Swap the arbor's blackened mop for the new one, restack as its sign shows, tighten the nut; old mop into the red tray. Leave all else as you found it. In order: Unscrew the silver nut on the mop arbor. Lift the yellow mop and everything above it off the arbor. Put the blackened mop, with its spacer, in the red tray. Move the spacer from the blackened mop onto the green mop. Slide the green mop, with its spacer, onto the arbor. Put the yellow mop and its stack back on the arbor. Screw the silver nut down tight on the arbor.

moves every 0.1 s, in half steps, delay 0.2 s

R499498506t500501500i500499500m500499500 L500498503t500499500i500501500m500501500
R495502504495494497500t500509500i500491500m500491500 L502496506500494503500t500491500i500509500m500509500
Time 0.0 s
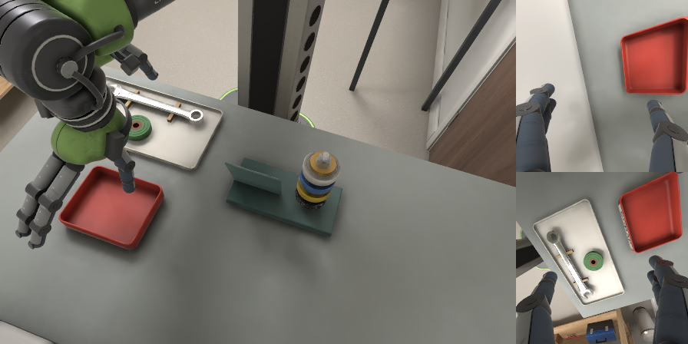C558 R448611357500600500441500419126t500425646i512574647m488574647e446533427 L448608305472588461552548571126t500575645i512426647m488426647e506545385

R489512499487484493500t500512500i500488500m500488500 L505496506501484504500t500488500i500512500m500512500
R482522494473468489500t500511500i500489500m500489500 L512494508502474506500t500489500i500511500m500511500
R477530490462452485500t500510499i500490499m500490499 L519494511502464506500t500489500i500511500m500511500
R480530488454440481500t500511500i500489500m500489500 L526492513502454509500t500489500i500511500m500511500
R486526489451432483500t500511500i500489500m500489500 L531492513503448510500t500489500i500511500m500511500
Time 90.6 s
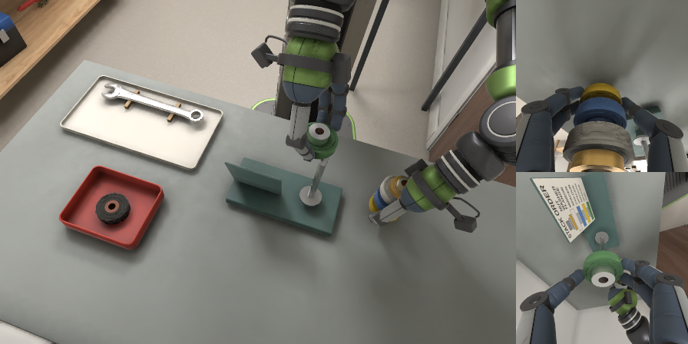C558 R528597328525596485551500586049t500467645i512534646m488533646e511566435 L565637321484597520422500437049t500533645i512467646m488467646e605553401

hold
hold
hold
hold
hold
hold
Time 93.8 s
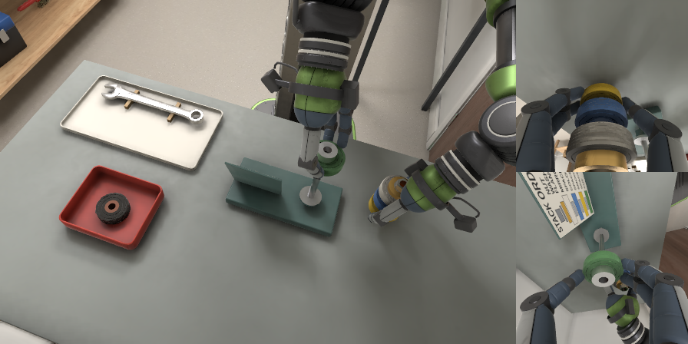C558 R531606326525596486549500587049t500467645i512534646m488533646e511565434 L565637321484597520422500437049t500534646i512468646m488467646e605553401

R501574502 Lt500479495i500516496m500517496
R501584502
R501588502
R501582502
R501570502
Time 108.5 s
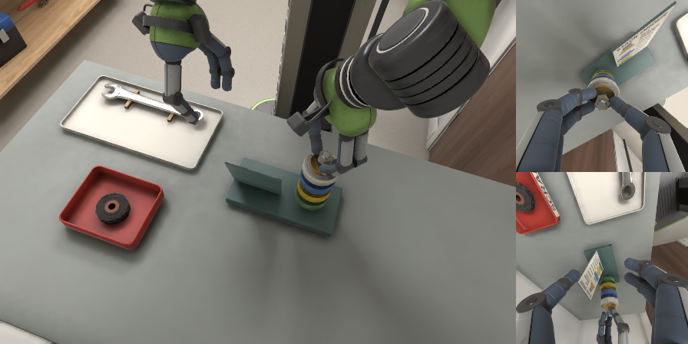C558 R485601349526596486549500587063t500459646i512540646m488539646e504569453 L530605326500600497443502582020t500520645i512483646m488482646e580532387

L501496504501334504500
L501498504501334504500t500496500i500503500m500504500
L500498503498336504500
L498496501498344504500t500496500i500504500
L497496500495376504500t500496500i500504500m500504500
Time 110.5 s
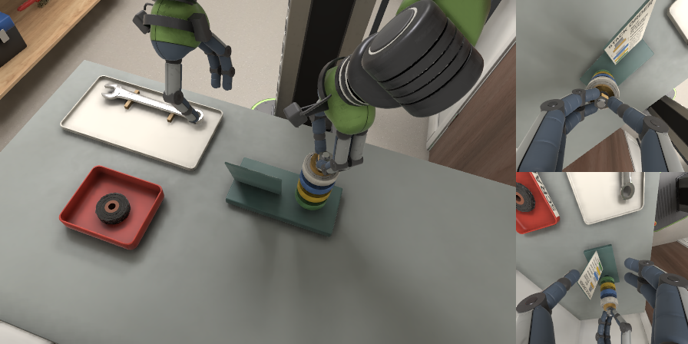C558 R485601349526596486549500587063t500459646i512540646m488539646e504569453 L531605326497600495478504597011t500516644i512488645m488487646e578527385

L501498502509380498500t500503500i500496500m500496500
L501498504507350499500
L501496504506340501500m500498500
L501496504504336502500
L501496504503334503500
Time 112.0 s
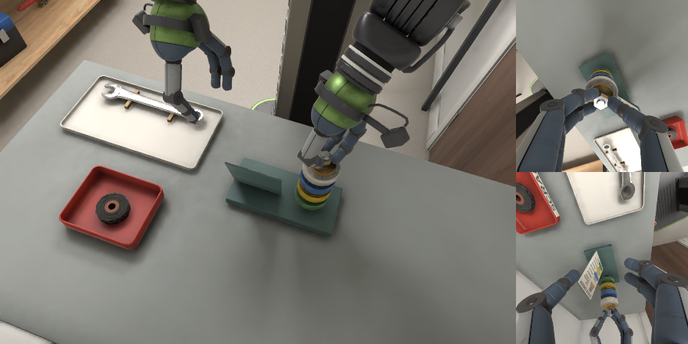C558 R485601349526596486549500587063t500459646i512540646m488539646e504569453 L531605326501600500418501442012t500515644i512487646m488486646e590555410

L501498504501664504500t500494498i500503499m500505499
L501498504501666504500t500493498i500503499
L501498504501668504500
L502496506500668503500t500494498
L505496506497668503500t500496499i500501500m500504499
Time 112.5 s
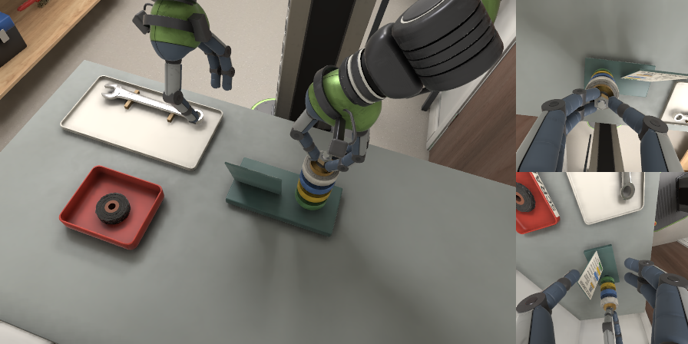C558 R485601349526596486549500587063t500459646i512540646m488539646e504569453 L530606326501600498415502552011t500515645i512489646m488486646e585542394

L505496506495642504500t500498499m500502499
L506494508497602503500t500499500i500499500m500499500
L503496507500530500500t500501500i500498500m500498500
L504496505506452498500t500502500i500496500m500497500
L503498503509390498500t500504500i500495500m500496500
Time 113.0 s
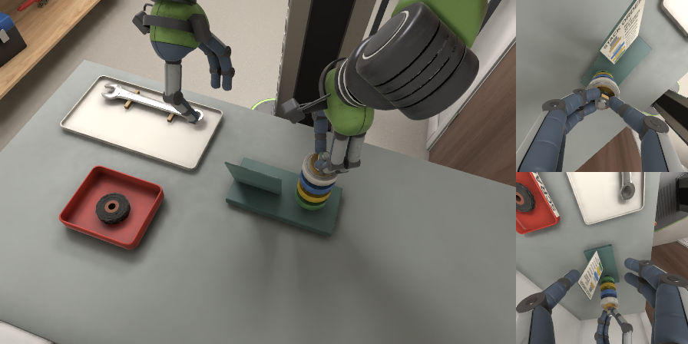C558 R485601349526596486549500587063t500459646i512540646m488539646e504569453 L530605326497600496480504598013t500517645i512488646m488485646e578527384

L503498503509354498500t500505500i500493500m500494500
L501498504506340501500t500506500i500494500
L501496504504336502500t500503500i500495500m500497500
L501496504503334503500t500500501
L500496503501334504500t500500501i500499500m500501500
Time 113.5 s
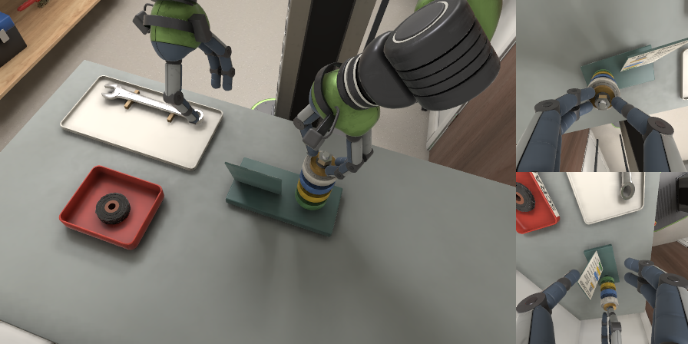C558 R486601349526596486549500587063t500459646i512540646m488539646e504569453 L531606326502600498419502558026t500523645i512481646m488479646e584538391

L500498503499336506500t500496500i500503501m500505500
L500498503498338504500t500494500
L498496501498362504500i500504500m500505500
L497496500497400503500t500497500i500502500m500501500
L497496500497440503500t500495498i500504499m500503499
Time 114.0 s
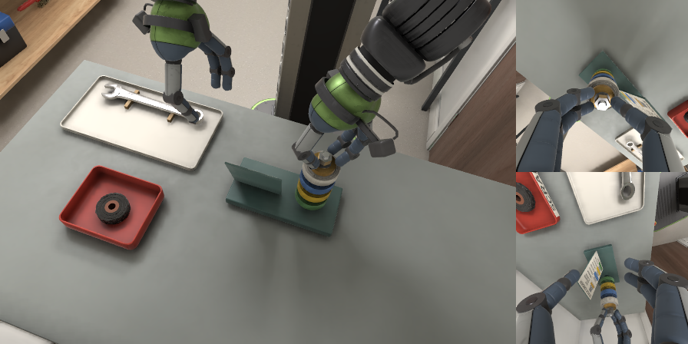C558 R485601349526596486549500587063t500459646i512540646m488539646e504569453 L531606326501600501416502446019t500519646i512482647m488483647e590554409

Lt500489495i500509497m500509497
L500498503498486501500t500486494i500511496m500512496
Lt500492497i500507498m500509497
Lt500496499i500503499m500507498
Lm500506498
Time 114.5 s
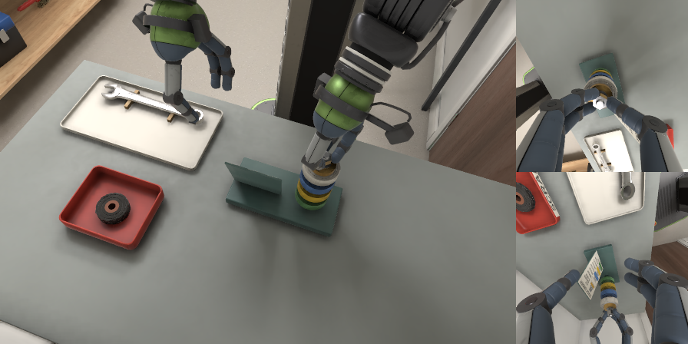C558 R485601349526596486549500587063t500459646i512540646m488539646e504569453 L530606325500600500433500425010t500513644i512487645m488485646e590555411

Li500502499
L501498502500526500500t500496499i500502500m500505499
L503498503500572500500t500497499i500501500
L501498504500614500500m500504499
L501498504500644500500t500497499
L501498504501658502500
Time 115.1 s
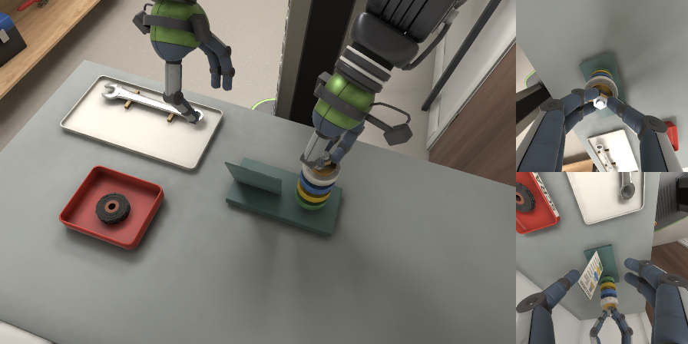C558 R485601349526596486549500587063t500459646i512540646m488539646e504569453 L530605326500600500425500434011t500515644i512487646m488485646e590555410

L501498504500664503500t500496499
L502498506501666504500t500494498i500502499m500505498
L502498506501668504500
L504498505500668503500
L505496506497666503500
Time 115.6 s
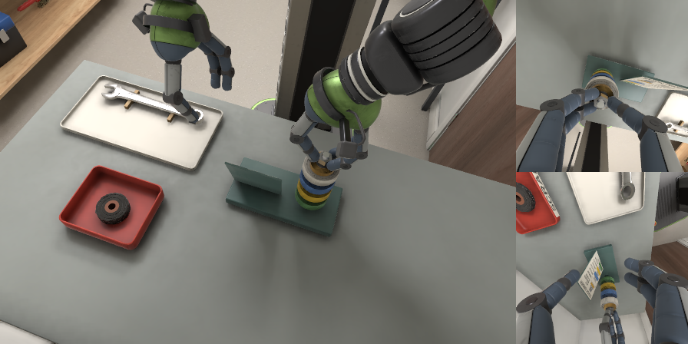C558 R485601349526596486549500587063t500459646i512540646m488539646e504569453 L530606326502600499408502539011t500515645i512488645m488486646e586543395

L505496506494648502500t500497499i500501500m500502499
L505494506496610501500t500499500i500500501m500500501
L505496506500546500500t500501500i500498500m500498500
L503496503504466499500t500502500i500497500m500497500
L503498503507400497500t500504500i500496500m500497500
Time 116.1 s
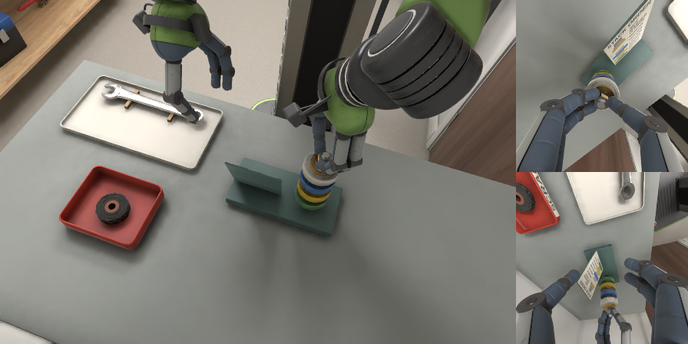C558 R485601349526596486549500587063t500459646i512540646m488539646e504569453 L530605326497600496479504598013t500516645i512487646m488485647e577526384

L503498503509360498500t500504500i500495500m500496500
L503498503507344499500m500497500
L501498504504338502500
L501498504503334503500t500501500i500498500m500498500
L501498504501334504500t500501500i500497501
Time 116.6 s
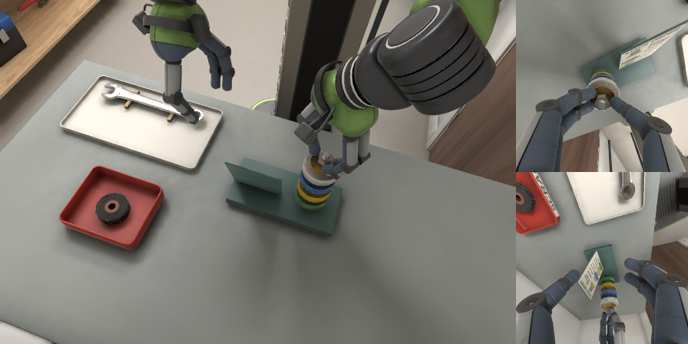C558 R485601349526596486549500587063t500459646i512540646m488539646e504569453 L531606326501600498421502562022t500521645i512482646m488481647e585541394

L500496503501334504500t500496501i500503501m500505500
L500496503498338504500t500496501i500503501m500505500
L498496501498354504500t500496500i500504500m500505500
L498496501495392504500t500498499i500500499m500501500
L498496501497448503500t500495497i500503498m500503498
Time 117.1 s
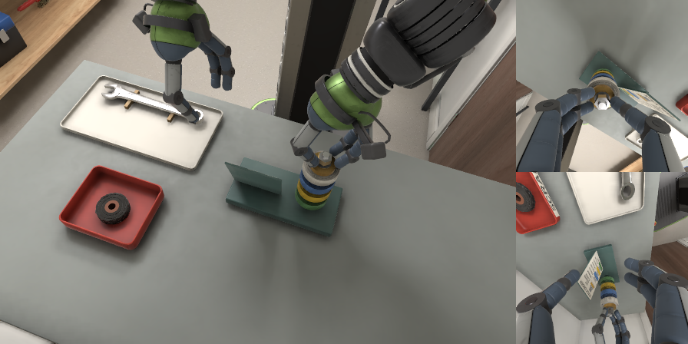C558 R485601349526596486549500587063t500459646i512540646m488539646e504569453 L531606326502600501410502457019t500519646i512483647m488483647e590554408

L500498503498526501500t500489496i500508498m500508497
L500498503500590500500t500494498i500505499m500505498
L501498504500634500500t500494499i500504500m500505499
L501498504501654502500t500493497i500503499m500506498
L501498504500664503500t500491497i500504499
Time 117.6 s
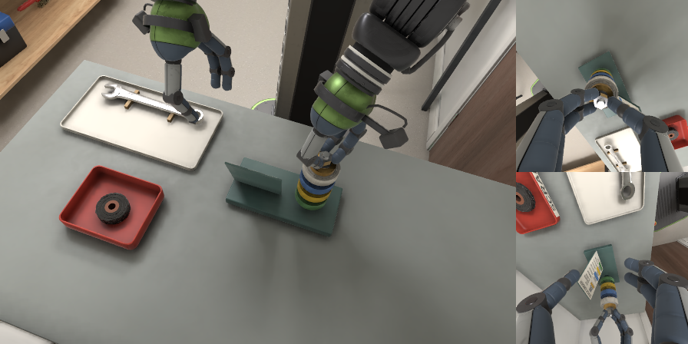C558 R485601349526596486549500587063t500459646i512540646m488539646e504569453 L530606326501600500417501444011t500515644i512487645m488486646e590554409

L501498504501666504500m500506498
L502498506501668504500t500491497
L504496505501668504500t500491497m500507498
L505496506497668503500
L505496506495656504500t500494498i500502499m500504499
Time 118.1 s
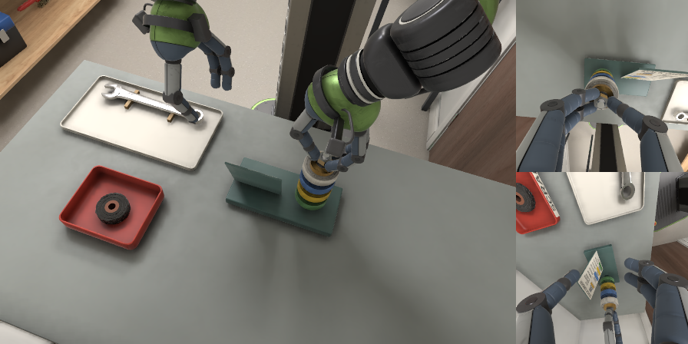C558 R485601349526596486549500587063t500459646i512540646m488539646e504569453 L530606326502600498410502544011t500515644i512488645m488486646e586543396

L505496506497618503500t500498500i500501500m500501500
L505496506500562500500t500501500i500498500m500499500
L504496505504482499500t500502500i500497500m500497500
L501498502506412498500t500503500i500496500m500496500
L501498502509366498500t500503499i500496500m500496499
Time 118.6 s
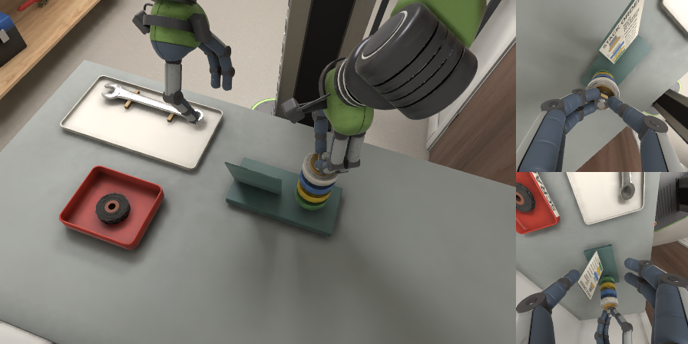C558 R485601349526596486549500587063t500459646i512540646m488539646e504569453 L531606326497600496480504598013t500517645i512487645m488485646e577526384

L501498504507346499500m500497500
L501496504505338503500t500502499i500498500
L502496506503336503500
L501496504501334504500t500500501i500498500m500499500
L501496504501334504500t500499502i500502502m500503501
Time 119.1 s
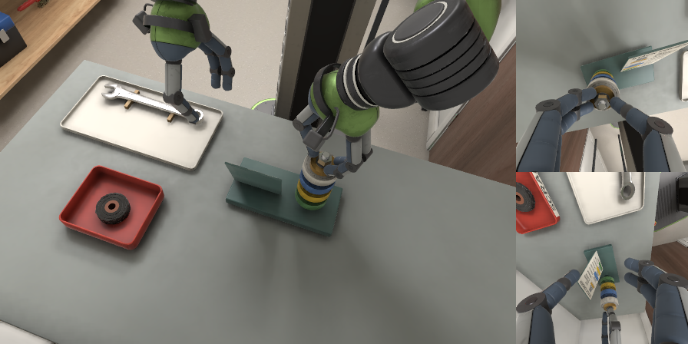C558 R486601349526596486549500587063t500459646i512540646m488539646e504569453 L530606326502600499412502547021t500521644i512483645m488481646e587544396

L500496503498336504500i500502501
L498496501498348504500t500497501i500503501m500504501
L497496500498384504500t500499500i500501500m500501500
L497496500497434503500t500493497i500505498m500504498
L498498501498512501500t500488496i500509497m500509497
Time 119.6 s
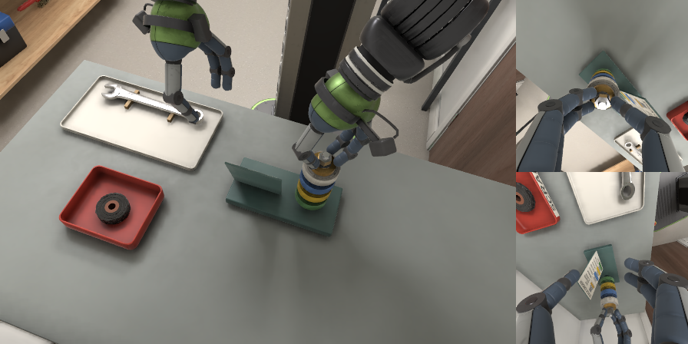C558 R485601349526596486549500587063t500459646i512540646m488539646e504569453 L531606326502600501417502444018t500519646i512485647m488484647e590555410

L501500504500578500500t500487495i500510496m500510496
L501500504500628500500t500492497i500507498m500508497
L501498504500652503500i500505499m500507498
L501498504500662503500
L501498504501666504500
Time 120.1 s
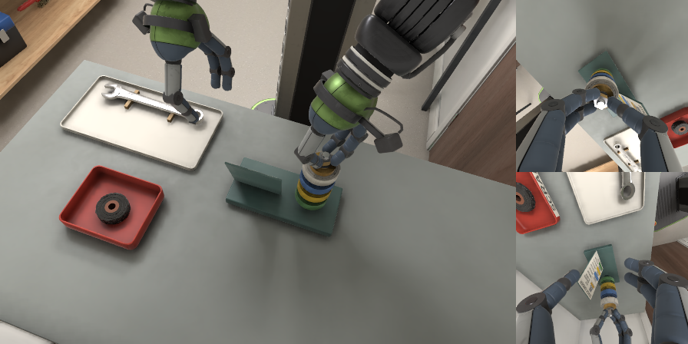C558 R485601349526596486549500587063t500459646i512540646m488539646e504569453 L531606326502600501410502456010t500515644i512489645m488486646e590554408

L502498506501668504500i500503499m500506498
L502498506501668504500t500493498
L505498506498668504500t500494498m500505498
L505496506495660504500t500496499i500502499m500504499
L506496508496626501500t500498500i500501500m500501500
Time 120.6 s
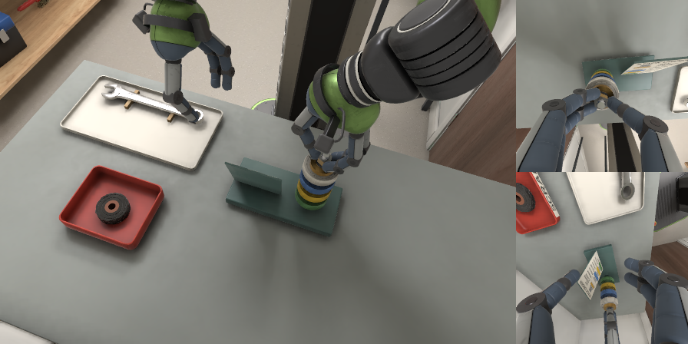C558 R485601349526596486549500587063t500459646i512540646m488539646e504569453 L530606326501600498420502560011t500515644i512489646m488486646e585540393

L505496509498578501500t500500499i500499500m500499500
L505498506504498499500t500501499i500497500m500497500
L503498503509426498500t500503500i500496500m500496500
L503498503509372498500t500504500i500495500m500496500
L501496504507348499500
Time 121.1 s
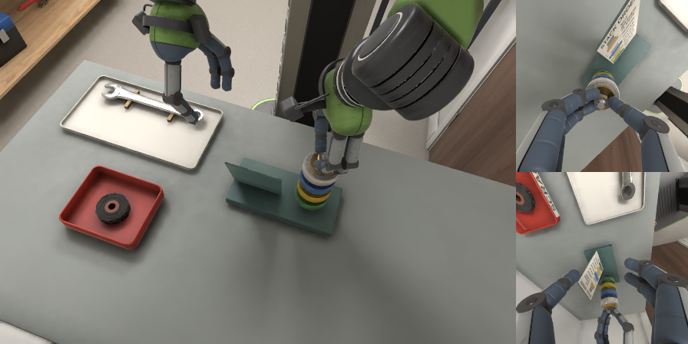C558 R485601349526596486549500587063t500459646i512540646m488539646e504569453 L530606326498600496475503597015t500517644i512488646m488484646e578528385

L501496504506338501500t500502500
L501496504503336503500i500496500m500498500
L501496504501334504500t500501501i500496501m500498500
L500498503500334503500t500498501i500503501m500504500
L500496503498336504500t500497501i500503501
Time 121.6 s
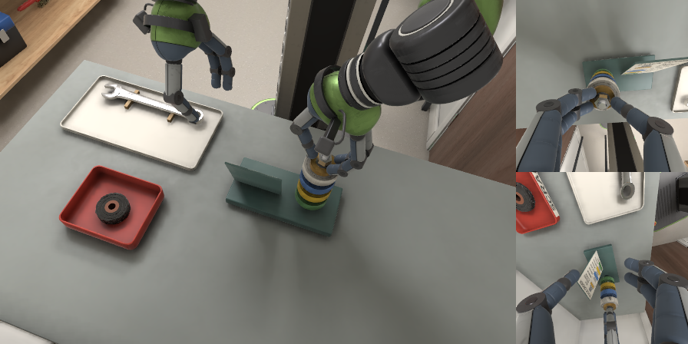C558 R486601349526596486549500587063t500459646i512540646m488539646e504569453 L531606326502600499405502530023t500521644i512482646m488480646e588547399

L498496501498344504500t500496500i500504500
L498496501497376505500t500498500i500501500m500500501
L498496501497416505500t500496498i500503498m500502499
L498498501497454503500t500490496i500509497m500507497
L500498500498478501500t500486495i500512496m500511496
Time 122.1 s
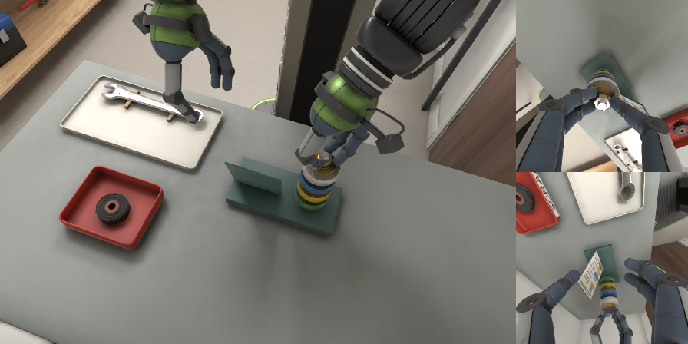C558 R485601349526596486549500587063t500459646i512540646m488539646e504569453 L531606326501600501423501436017t500518645i512484647m488483647e590555411

Lt500487495i500511497m500512496
Lt500490496i500507497m500511496
Lt500495499i500504499m500508498
Lt500496499m500507498
L501498502500506500500t500497499i500503499m500506498
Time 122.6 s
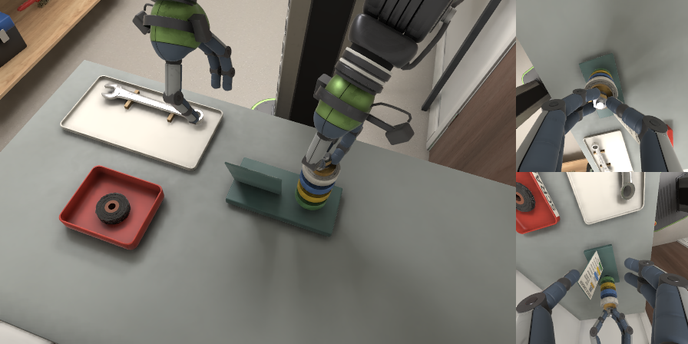C558 R485601349526596486549500587063t500459646i512540646m488539646e504569453 L531606326500600500433500425010t500514644i512489645m488485646e590555411

L501498504500542500500
L501498504502588499500
L501498504500628500500t500498499i500502499m500504499
L501498504500652500500m500503499
L501498504500662503500t500496498
L501498504501666504500t500494498i500502499m500504499
